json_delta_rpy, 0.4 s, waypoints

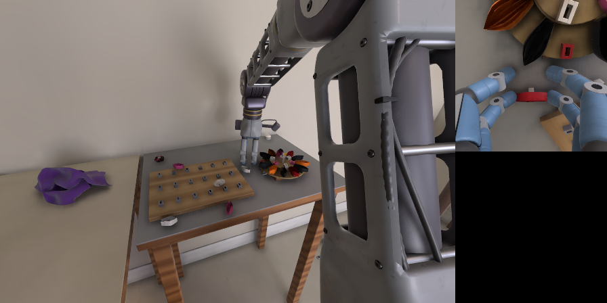R 848 -102 17, 4 0 -100, -88 47 -3, 38, tips 18 -27 146, 18 27 146, -18 28 147, -18 -28 147. Base. Head -19 28. Camera 327 160 344, 83 -29 -47, -33 -94 0

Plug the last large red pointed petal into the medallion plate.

{"arm": {"position": {"x": 0.0, "y": 0.1, "z": -0.1}, "grip": 0.41, "thumb": {"thumb_x": 0.0, "thumb_y": -6.6, "thumb_z": 0.0}, "index": {"index_x": 0.0, "index_y": 7.2, "index_z": 0.0}, "middle": {"middle_x": 0.0, "middle_y": 2.8, "middle_z": -1.1}, "ring": {"ring_x": 0.0, "ring_y": -1.7, "ring_z": -1.3}}}
